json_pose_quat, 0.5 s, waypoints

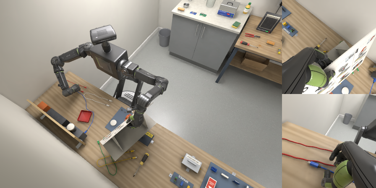R 338 -307 38, 1 -44 -90, -100 -6 1, 14, tips 17 26 107, 17 67 108, 7 43 74, -10 40 66, -21 39 60. L 414 503 404, 22 -66 -71, -49 -71 50, 0, tips 20 -43 122, 25 -56 124, 6 -53 122, -10 -44 56, -22 -42 51. Base. Camera 652 828 1364, -41 -34 -85, -56 82 -5
{"right": {"position": [0.338, -0.307, 0.038], "rotation": [0.160, 0.709, -0.668, 0.159], "gripper": 0.014, "thumb": [0.017, 0.026, 0.107], "index": [0.017, 0.067, 0.108], "middle": [0.007, 0.043, 0.074], "ring": [-0.010, 0.040, 0.066], "little": [-0.021, 0.039, 0.060]}, "left": {"position": [0.414, 0.503, 0.404], "rotation": [0.323, 0.904, -0.202, 0.196], "gripper": 0.000, "thumb": [0.020, -0.043, 0.122], "index": [0.025, -0.056, 0.124], "middle": [0.006, -0.053, 0.122], "ring": [-0.010, -0.044, 0.056], "little": [-0.022, -0.042, 0.051]}, "base": [0.000, 0.000, 0.000]}

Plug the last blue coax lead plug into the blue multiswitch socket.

{"right": {"position": [0.337, -0.329, 0.020], "index": [0.017, 0.068, 0.108], "ring": [-0.010, 0.040, 0.067], "little": [-0.021, 0.039, 0.059]}, "left": {"position": [0.413, 0.503, 0.405], "rotation": [0.324, 0.903, -0.202, 0.196], "thumb": [0.019, -0.087, 0.086], "index": [0.020, -0.037, 0.114], "middle": [0.004, -0.033, 0.108], "little": [-0.021, -0.041, 0.052]}}
